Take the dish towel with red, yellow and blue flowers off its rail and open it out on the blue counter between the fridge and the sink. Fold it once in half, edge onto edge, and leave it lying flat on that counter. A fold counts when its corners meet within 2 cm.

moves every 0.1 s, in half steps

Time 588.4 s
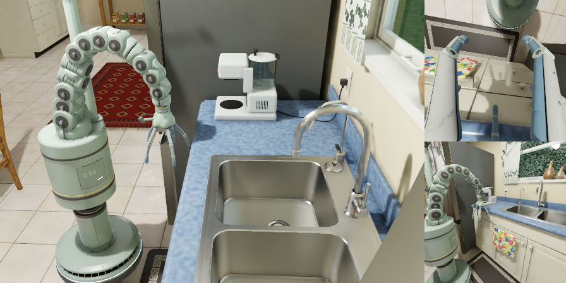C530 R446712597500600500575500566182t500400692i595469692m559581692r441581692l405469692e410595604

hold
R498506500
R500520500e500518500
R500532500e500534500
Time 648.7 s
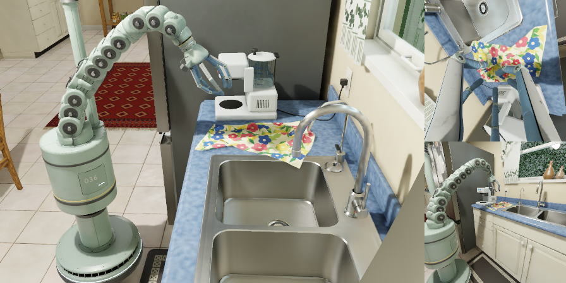C530 R502637586554584495488514598062t500463691i510497691m522530692r478530691l465489691e413589603

R462480534493482512500
R485490511
hold
R500500500
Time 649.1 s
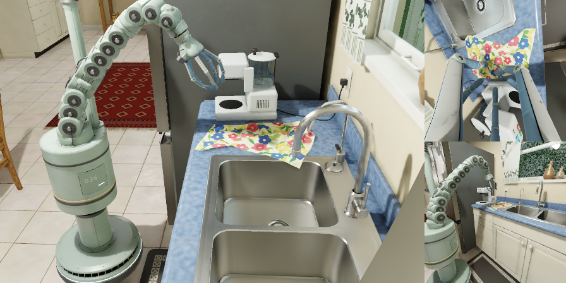C530 R497634591551586497479516597062t500463691i510497691m522530692r478530691l465489691e412587605

hold
R498510504504504500500
R493530514508512500500e474492501
R489548524512516501500e460492498
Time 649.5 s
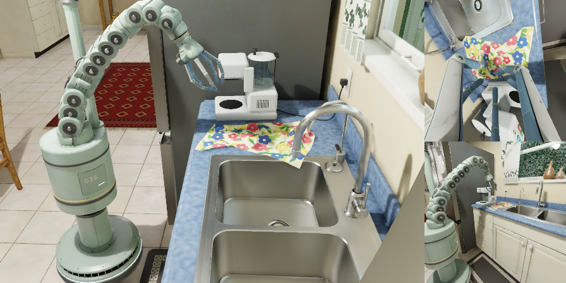C530 R496637592550587498483513598062t500463691i510497691m522530692r478530691l465489691e410587605

R489558531516520499500
R484566533518524497500
R482572539520524497500
R482574541522524497500e467510480
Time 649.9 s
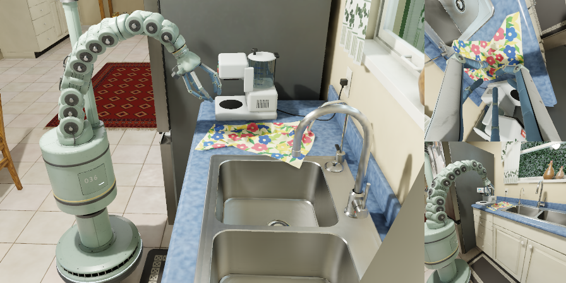C530 R494651600551586500499501600062t500463691i510497691m522530692r478530691l465489691e402586603

R482576539522526497500e475516483
R480574539522526497500e480516489
R482576539522524499500e486514497
R482574537522524499500e492514504
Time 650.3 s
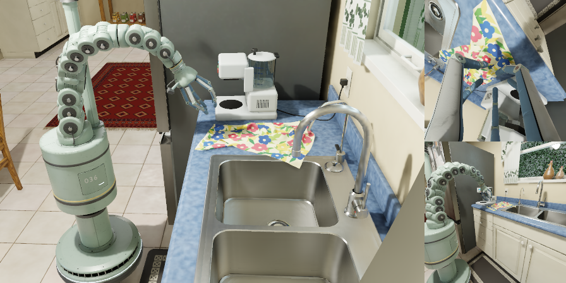C530 R490667608553585504517485597062t500463691i510497691m522530692r478530691l465489691e397589601

R487554527518518499500
R493526514510510498500
hold
hold
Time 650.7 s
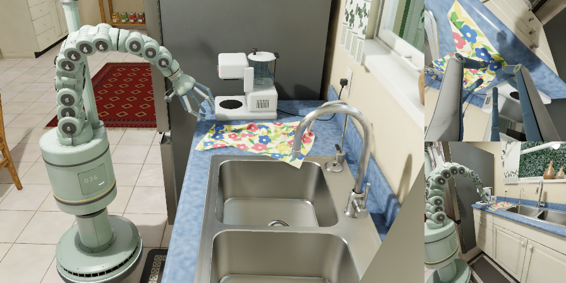C530 R489674612554584506526477594062t500463691i510497691m522530692r478530691l465489691e397590602

R500500498
hold
Ri504499500
Ri508497500
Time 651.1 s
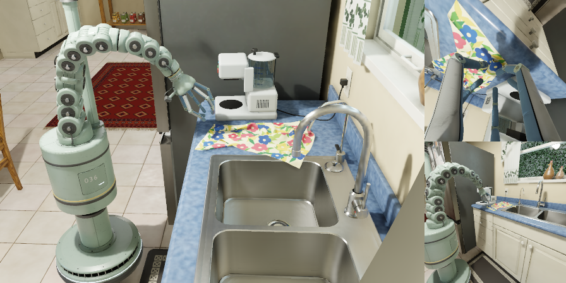C530 R489674612554584506525477594062t500463691i513496691m522530692r478530691l465489691e397590601

Ri509497500
Ri507498500
hold
hold
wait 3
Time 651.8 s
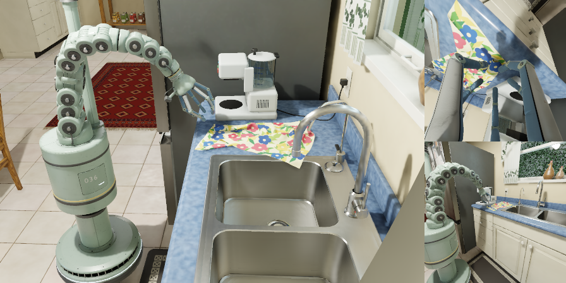C530 R489674612554584506525477594062t500463691i521493691m522530692r478530691l465489691e397591601

hold
R517526489500484502500
R531552479498470506500
R535560480500470506500
